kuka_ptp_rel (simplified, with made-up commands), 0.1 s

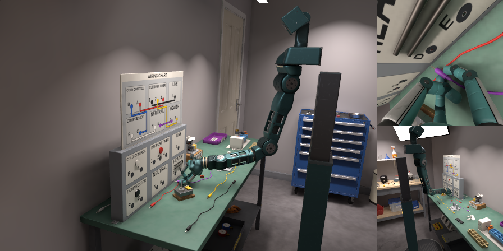R joints -33 7 72 73 16 109, 555 239 873, 66 21 -72, -69 -21 -69, 21, tips 0 30 107, 14 8 153, -9 5 149. Torso joints 775. Base. Camera -62 1586 1504, 38 -90 -21, -92 -40 3

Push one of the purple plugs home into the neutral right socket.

PTP_REL {A1 0.01, A2 -0.35, A3 2.31, A4 7.26, A5 -0.20, A6 -7.51}
GRIP(6.3)
